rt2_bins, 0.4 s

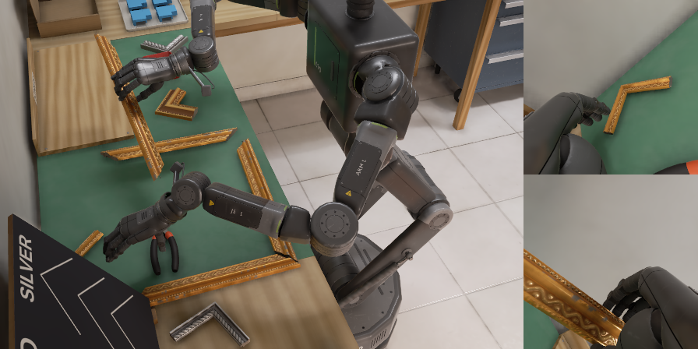R 554 -149 204, 68 -21 -70, 72 37 59, 40, tips 15 14 124, 21 69 126, 4 69 126, -12 68 121, -28 87 110. L 615 237 61, 19 -2 -98, -98 10 -19, 96, tips 15 12 123, 21 -106 124, 4 -107 125, -12 -107 122, -28 -104 102. Base. Camera 603 1154 1109, -22 -70 -69, -95 30 0

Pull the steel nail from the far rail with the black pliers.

0 110 145 153 82 53 167 189 128 128 128 128 128 128 128 128 128 128 128 128 128 128 128 128 128 128 128 128 128 0 128 128 128 128 128 128 128 128 128 128 128 128 128 128 128 128 128 128
